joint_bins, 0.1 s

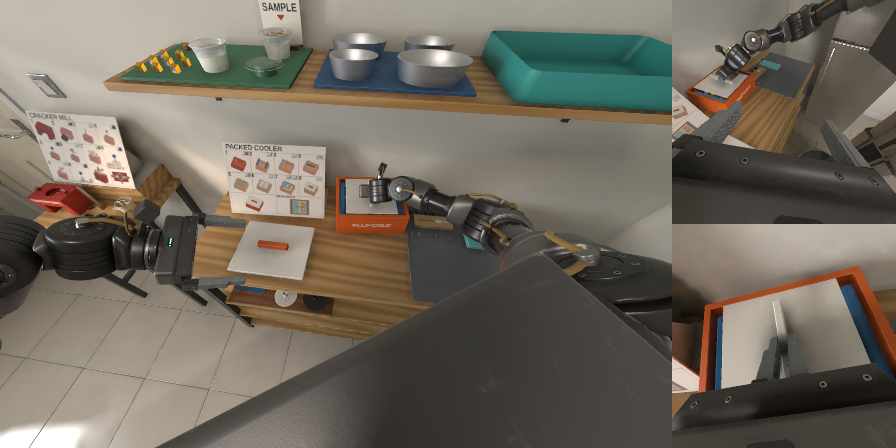R joints 38 43 -51 82 -24 -57 -86, 666 -431 133, 64 -30 -71, -42 -91 0, 11. L joints 51 37 -39 126 -67 13 -117, 401 49 403, -14 -89 -43, -97 21 -13, 110. Torso joints 930. Base. Camera 119 -31 778, 56 -25 -79, -41 -91 0

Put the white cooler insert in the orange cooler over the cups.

128 127 125 125 133 130 126 0 128 128 128 128 128 128 128 255 128 128 128 128
